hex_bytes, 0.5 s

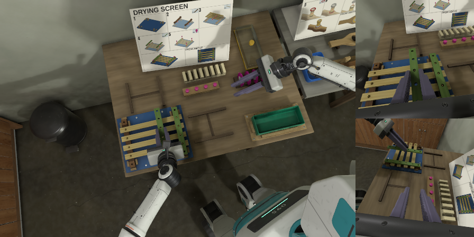R 228 945 362, -71 68 -16, -22 -1 97, 30. L -74 1027 207, -16 68 71, 97 0 23, 23. Base. Camera 1921, -1 97 25, 100 1 0

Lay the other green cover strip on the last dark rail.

800800800800800800C4B7EB28281580A8007EDFFF800800800
